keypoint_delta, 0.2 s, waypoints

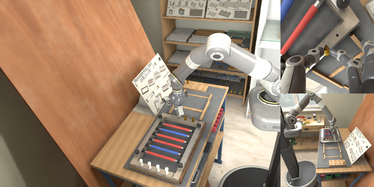R 107 1113 1319, -1 100 5, -23 -5 97, 10, tips 0 -19 175, 30 95 176, 0 15 177, -30 94 176. Base. Camera 2060, -7 58 81, 99 12 0

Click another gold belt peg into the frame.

R500509500497500510502501490t500525488i500500500m500465480r500500500
